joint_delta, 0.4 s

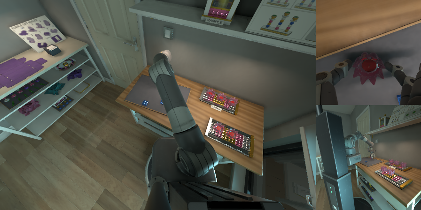R joints -26 66 -36 62 17 73 105, 761 105 48, 0 0 -100, -70 -71 0, 81, tips 0 -53 176, 30 125 157, 0 51 178, -30 125 157. Torso joints 769. Camera 9 157 824, 53 0 -85, 1 -100 0

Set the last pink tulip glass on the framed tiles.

R500501500501501498500490t500505499i500500500m500495499r500499500
